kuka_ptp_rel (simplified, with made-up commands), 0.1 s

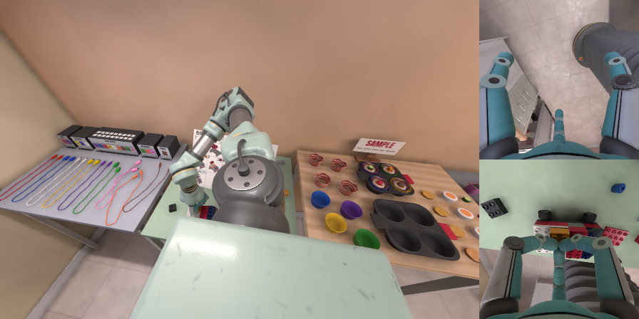R joints 77 79 -120 128 -141 70 58, 278 -387 86, 1 0 -100, -95 32 -1, 3, tips 0 -10 132, 7 4 131, -8 5 131. L joints 128 86 -94 130 -127 150 -88, 270 408 429, 0 0 -100, 25 -97 0, 142, tips 0 82 147, 71 -41 147, -71 -41 147. Torso joints 467. Base. Head -80 45. Camera 38 -80 725, 12 -70 -71, -98 -17 0

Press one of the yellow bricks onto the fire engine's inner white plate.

R: PTP_REL {A1 -0.77, A2 -0.44, A3 -0.08, A4 -0.67, A5 -0.26, A6 -0.88, A7 0.52}
R: GRIP(5.5)
